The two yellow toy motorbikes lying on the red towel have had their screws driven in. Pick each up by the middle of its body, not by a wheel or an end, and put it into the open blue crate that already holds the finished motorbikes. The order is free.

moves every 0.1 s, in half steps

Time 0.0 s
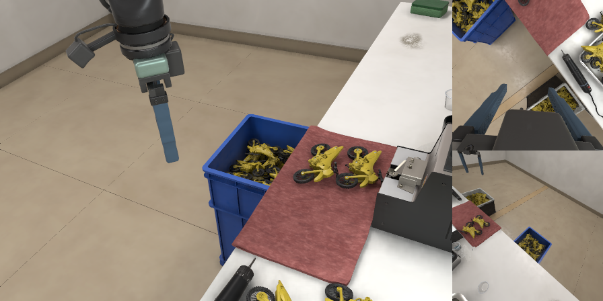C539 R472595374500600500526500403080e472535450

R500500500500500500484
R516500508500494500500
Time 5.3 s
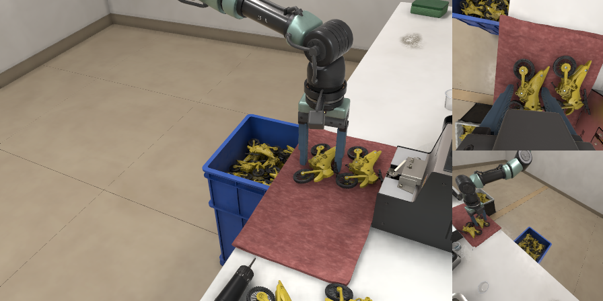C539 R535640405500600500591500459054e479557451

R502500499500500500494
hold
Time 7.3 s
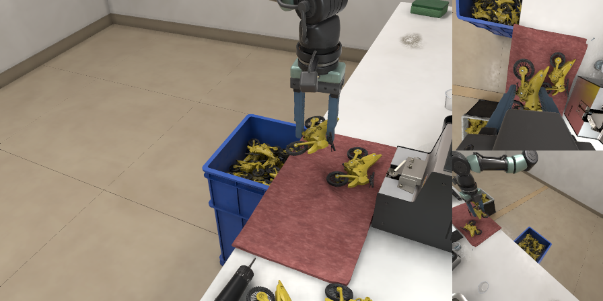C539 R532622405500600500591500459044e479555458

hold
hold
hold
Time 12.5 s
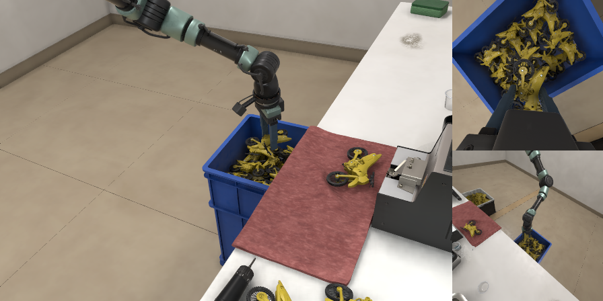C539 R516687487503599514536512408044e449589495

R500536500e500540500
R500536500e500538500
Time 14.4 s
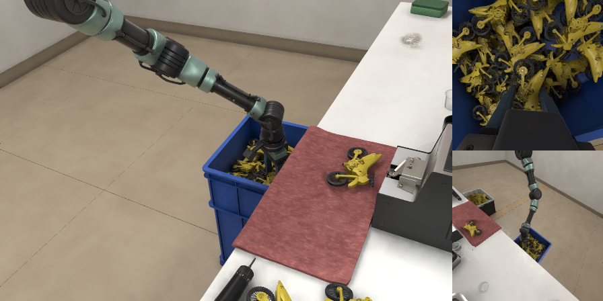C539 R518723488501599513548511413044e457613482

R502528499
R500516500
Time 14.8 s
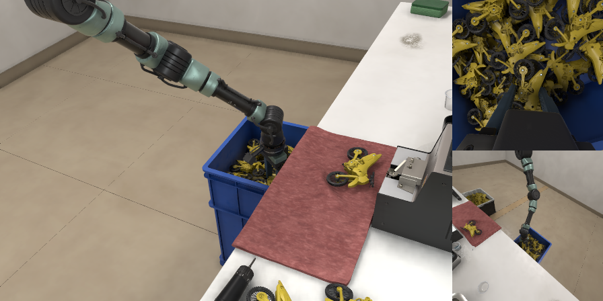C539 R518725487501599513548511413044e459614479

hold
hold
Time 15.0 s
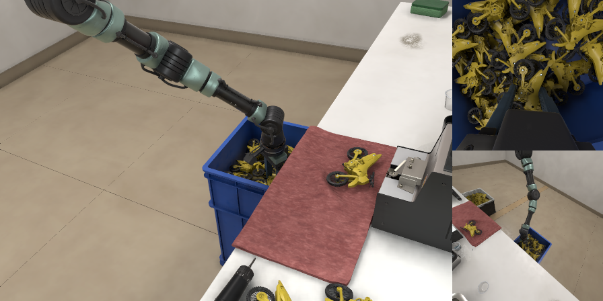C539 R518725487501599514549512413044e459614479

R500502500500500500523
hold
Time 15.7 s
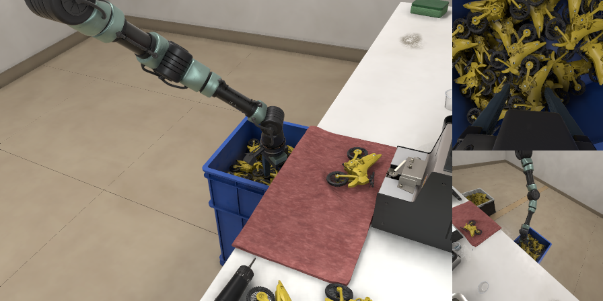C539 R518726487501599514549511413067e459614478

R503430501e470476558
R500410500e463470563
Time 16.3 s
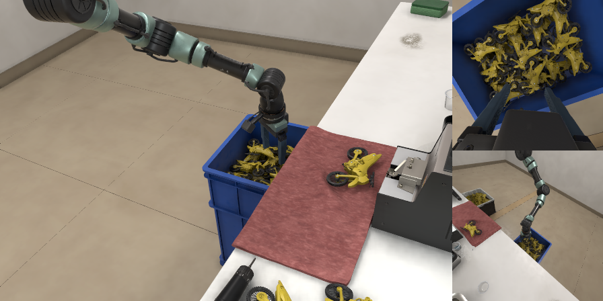C539 R518695487502599513551510415067e449604497

R503392492496484500500e488468529
R504392488496482500500e493468525
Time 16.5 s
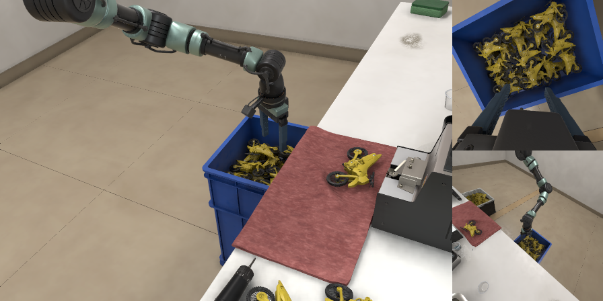C539 R519683486502599512557509418067e448601500

R505394487495482498500e498468522
R508394484495482498500e505470517
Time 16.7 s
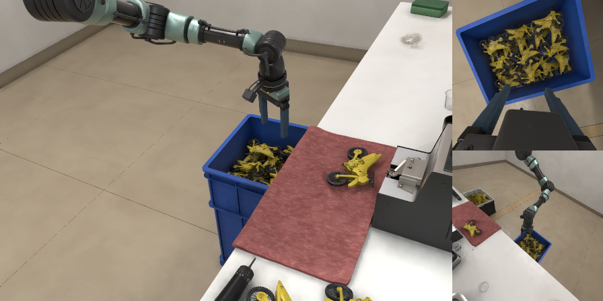C539 R519671485502599510562507422067e447597503

R509394479496482500500e512470513
R511398469496482500500e521468509
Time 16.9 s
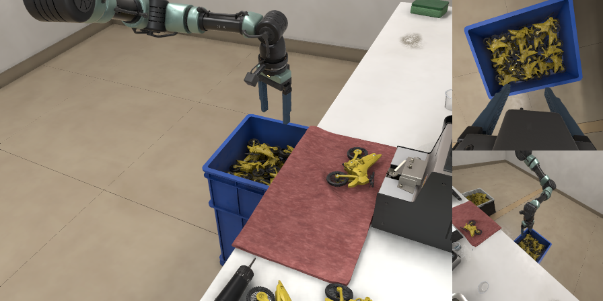C539 R520659483502600508568505426067e448594504

R515402462495482498500
R518406454495482498500e538468498
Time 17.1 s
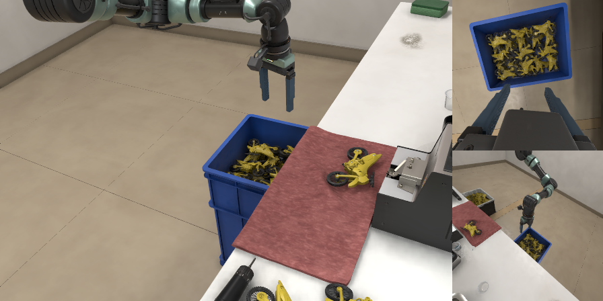C539 R521648478502600507573503431067e451591504

R522414443496482500500e549450497
R528426430497482499500e558436494
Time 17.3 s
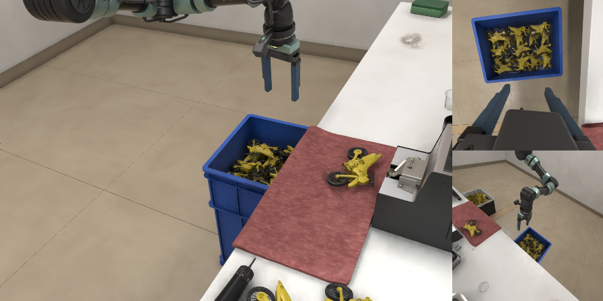C539 R524638472502600505577502436067e457585504

R532438420497484497500e560440484
R535452412495484498500e563464468
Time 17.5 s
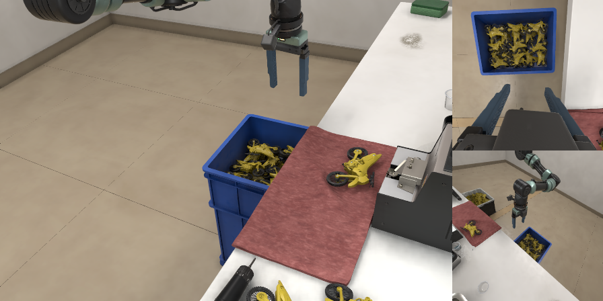C539 R527631463503600505581500441067e464578502

R538464407495482498500e565484454
R540476402495482498500e561490449
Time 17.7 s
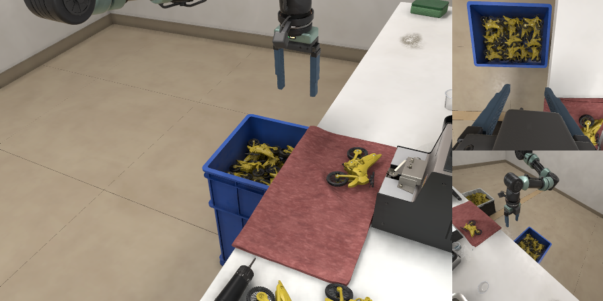C539 R531627453503600503585499447067e471576497

R540482402495482498500e562490440
R540488402496482495500e558494435
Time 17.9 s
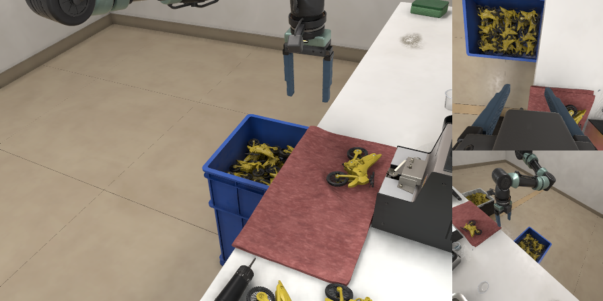C539 R535624442504600501588497453067e478575490

R540496402496482495500e553492433
R540500402495484498500
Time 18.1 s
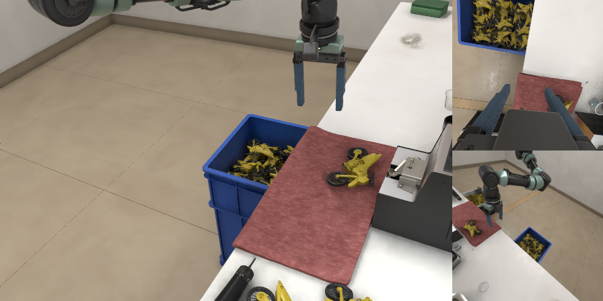C539 R540624430505600500591496460067e484574483

R540502402495484498500
R539504404497488497500
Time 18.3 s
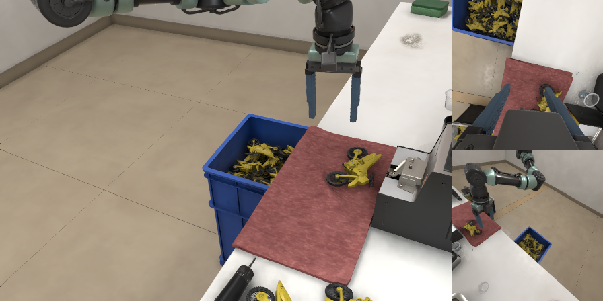C539 R544624419505600499594495466067e489574473

R535504412498494496500
R529504428e525484434
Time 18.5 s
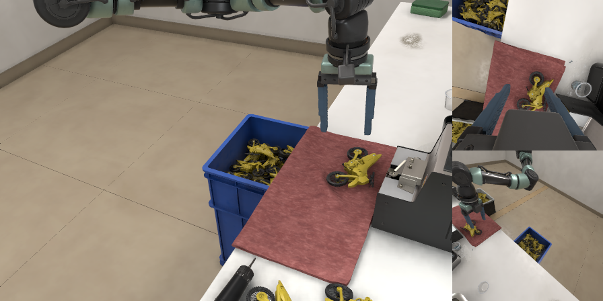C539 R548625409506600498595494468067e493573464

R521504446
R512502471
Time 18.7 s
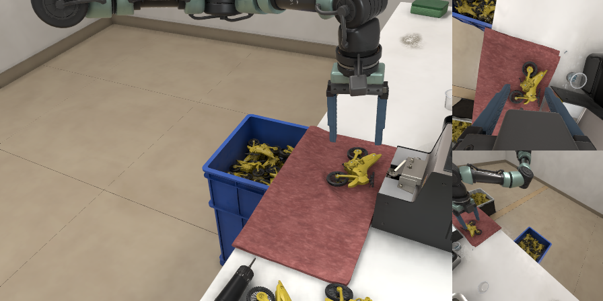C539 R550625403506600499595494468067e495571458

R505500491
hold
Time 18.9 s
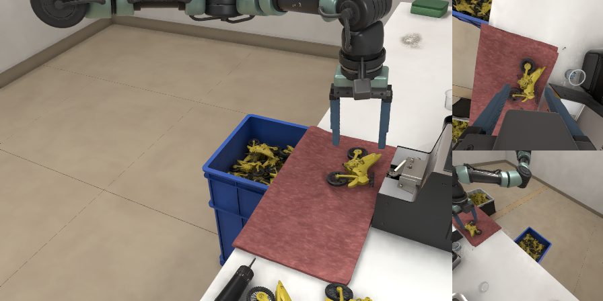C539 R551625402507600498595493468067e495571457

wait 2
R500500500
hold
R499500503
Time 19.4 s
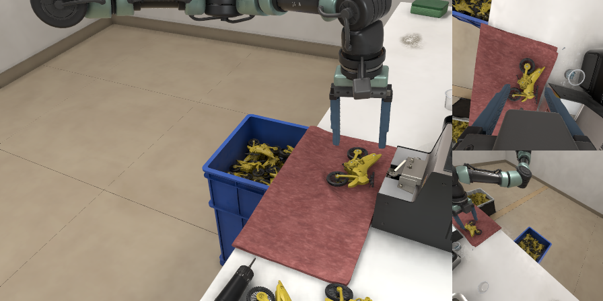C539 R551625402507600498595493468067e495571457

hold
hold
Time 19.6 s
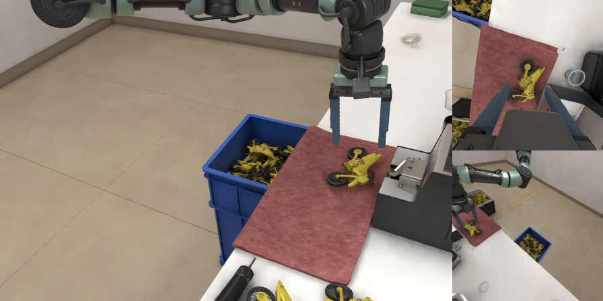C539 R551625402507600498595493468067e495571457

hold
R501524497
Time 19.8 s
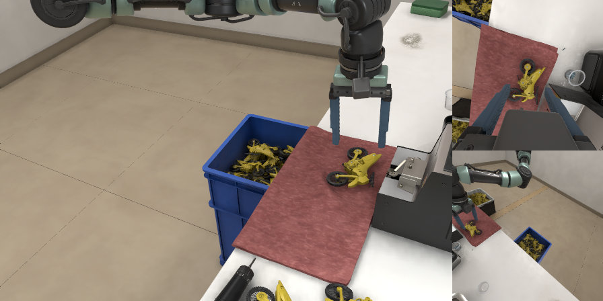C539 R551625402507600498595493468067e495571457

R504548498
R504554498500502500500
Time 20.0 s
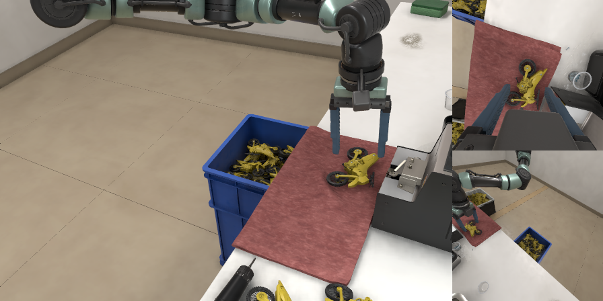C539 R551632402507600498595493468067e495574457

R504546498
R502536499
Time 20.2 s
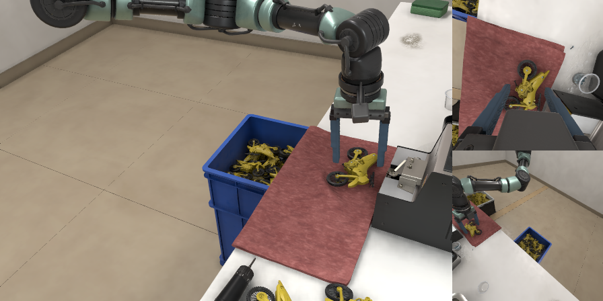C539 R552636401507600498594493468067e494577456

R502526499
R502514499
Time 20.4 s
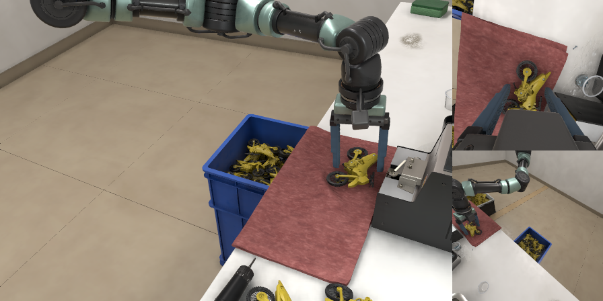C539 R552639401507600498594493468067e494578456

R500504500
hold
R500500500500500500494
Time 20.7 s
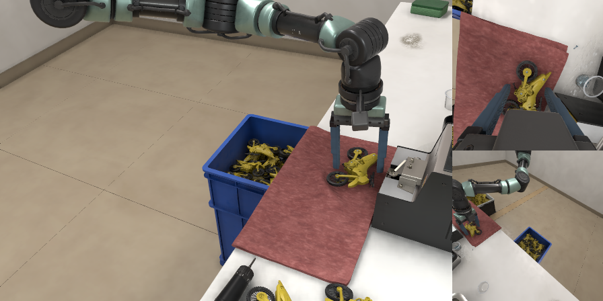C539 R552639401507600498594493468067e494578456

hold
R500500500500500500494
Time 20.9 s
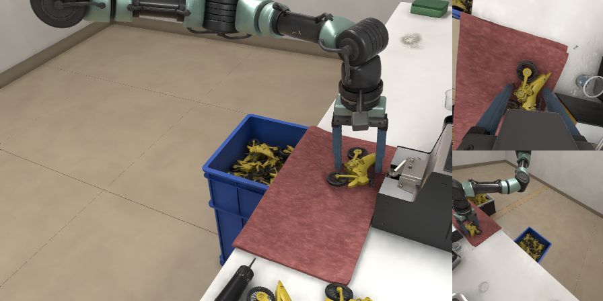C539 R552639401507600498594493468061e494578455

hold
R500500500500500500494
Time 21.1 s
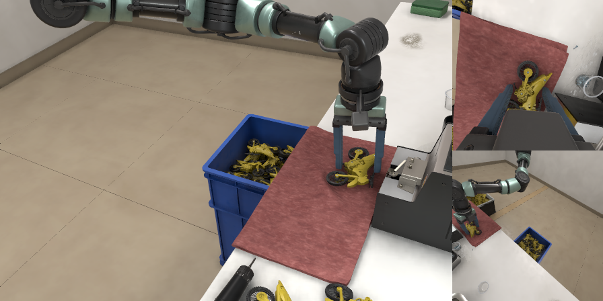C539 R552639401507600498594493468057e494578455

hold
R500500500500500500494
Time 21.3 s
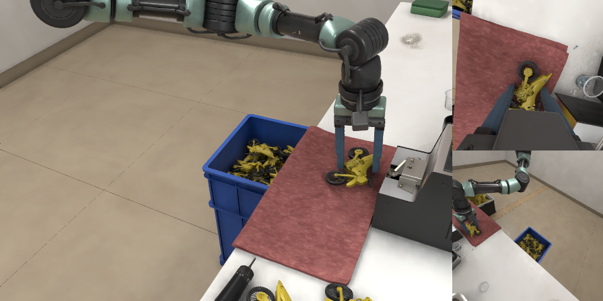C539 R552639401507600498594493468051e494578455

hold
R500500500500500500494
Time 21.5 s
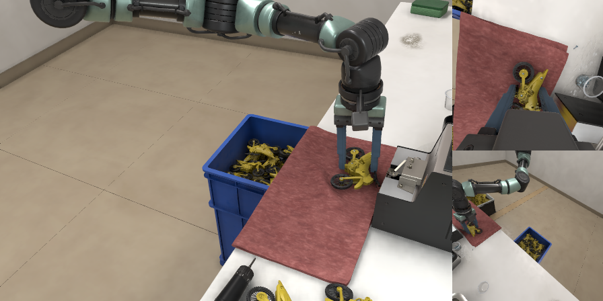C539 R552639401507600498594493468045e494578455

hold
R500500500500500500494
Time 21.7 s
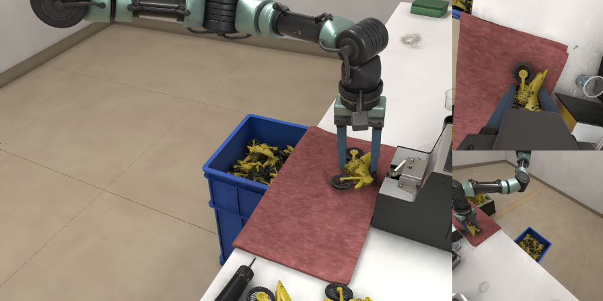C539 R552639401507600498594493468044e494578455

hold
hold
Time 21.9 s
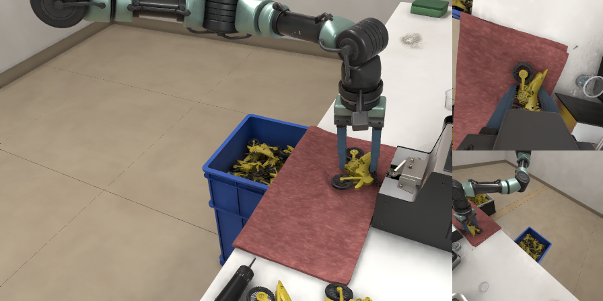C539 R552639401507600498594493468044e494578455

R498478501
R497454503e504476509
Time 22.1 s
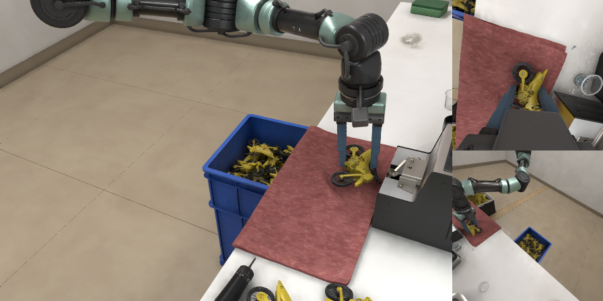C539 R552636402507600498594493467044e494578456

R491434515e503466523
R482426531
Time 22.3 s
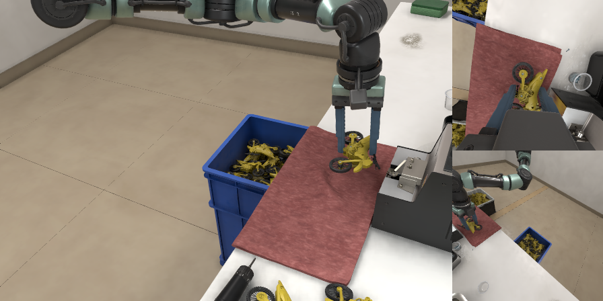C539 R550628404507600498594492468044e494574458

R471440557
R462464580501502502500
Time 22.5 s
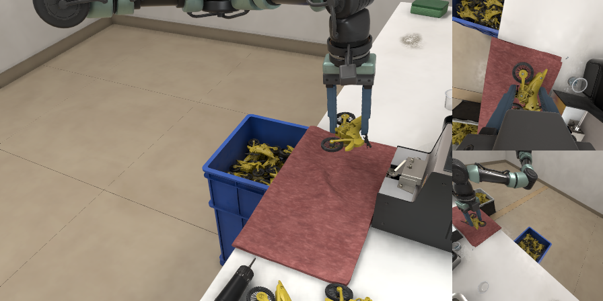C539 R547622411508600498594492467044e493572465

R458486593501506502500e464502586
R457498595503508501500
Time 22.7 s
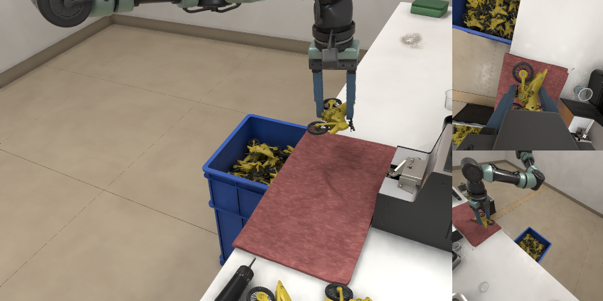C539 R542621422507600498593493465044e489573475

R457508595503510501500
R459514595503510503500
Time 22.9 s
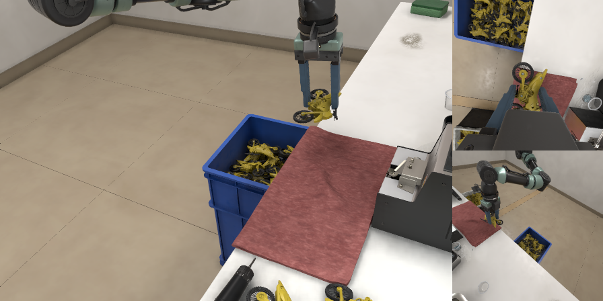C539 R538622433507600499592493461044e483575484

R459518595503510503500e441514567
R458522593503512501500e436512565
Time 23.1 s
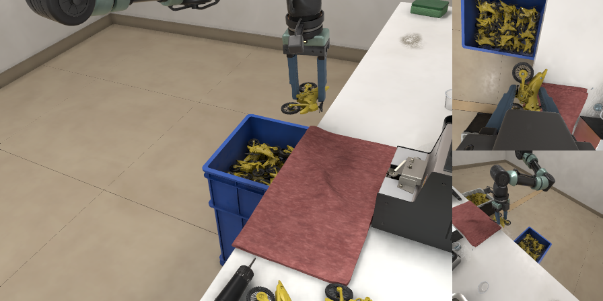C539 R533624443507600500590494457044e477576492

R458526593503512501500e431516558
R460532592503510501500e430518550
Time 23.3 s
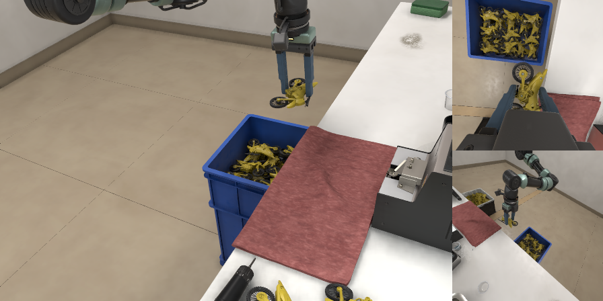C539 R528627454507600500588494453044e469578498

R461538589503510501500e429518544
R462542587503512501500e427518538
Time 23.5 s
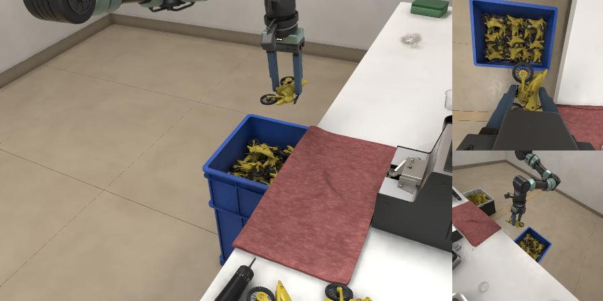C539 R524632464507600501586495450044e461580504

R463548584503512501500e429518531
R464554582503510501500
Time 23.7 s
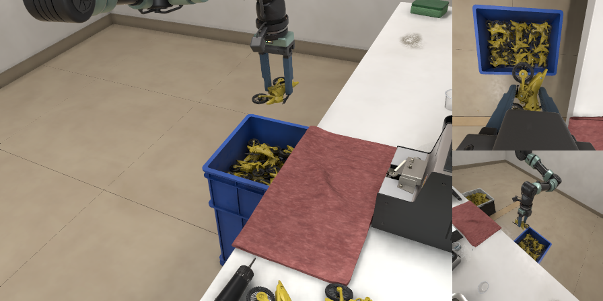C539 R520638473507600501584495446044e452582507

R466562576503510501500
R469566573503510501500
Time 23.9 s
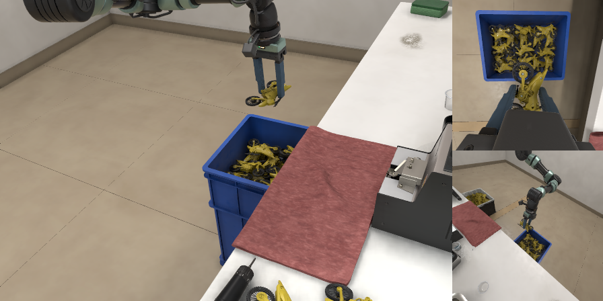C539 R517645482506600502582496442044e445585509

R470570569503510501500
R471576566503512501500e452518504
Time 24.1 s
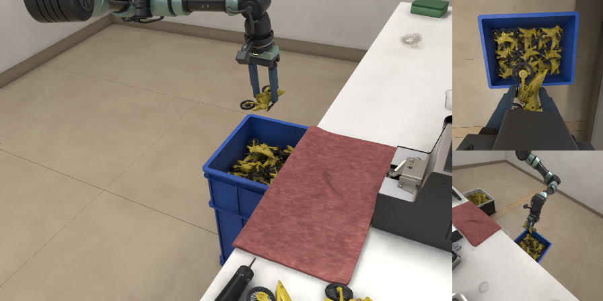C539 R513653489506600502579497439044e439588510

R474580558502512499500e461516501
R477584555502510499500
